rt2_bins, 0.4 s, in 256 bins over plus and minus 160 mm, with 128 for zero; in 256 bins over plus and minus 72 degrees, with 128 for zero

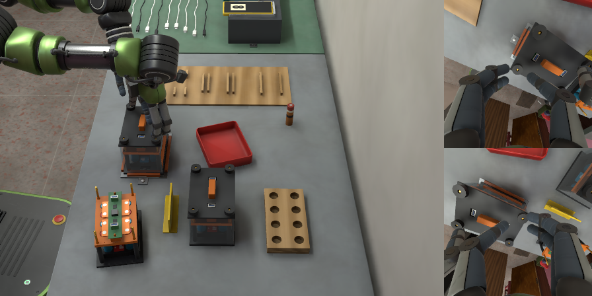R 645 -120 147, 0 0 -100, 65 -76 0, 30, tips 0 -24 145, 12 23 147, -12 23 147. L 556 -25 147, 0 0 -100, 55 -84 0, 29, tips 0 24 146, 12 -22 146, -12 -23 146. Base. Camera 983 -1060 1004, -14 71 -69, 98 19 0

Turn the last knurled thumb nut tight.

0 129 123 114 128 128 116 203 128 130 128 128 127 128 128 126 128 128 126 114 128 128 123 201 128 126 128 128 129 128 128 129 128 128 128 128
